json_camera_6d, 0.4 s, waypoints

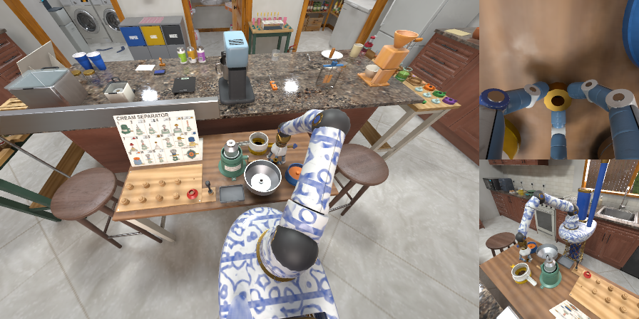R 221 4 979, -1 59 80, -36 75 -56, 26, tips 0 -22 146, 17 9 144, -19 10 145. Base. Head -6 54. Camera 800, 0 -59 -81
{"arm": {"position": [0.221, 0.004, 0.979], "rotation": [0.933, 0.293, -0.208, -0.360, 0.749, -0.557], "gripper": 0.026, "thumb": [0.000, -0.022, 0.146], "index": [0.017, 0.009, 0.144], "middle": [-0.019, 0.010, 0.145]}, "base": [0.000, 0.000, 0.000], "head": [-0.113, 0.943]}

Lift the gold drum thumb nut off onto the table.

{"arm": {"position": [0.221, -0.005, 0.967], "rotation": [0.933, 0.293, -0.208, -0.359, 0.748, -0.557], "gripper": 0.031, "thumb": [0.000, -0.025, 0.146], "index": [0.020, 0.011, 0.145], "middle": [-0.021, 0.012, 0.146]}, "base": [0.000, 0.000, 0.000], "head": [-0.113, 0.943]}
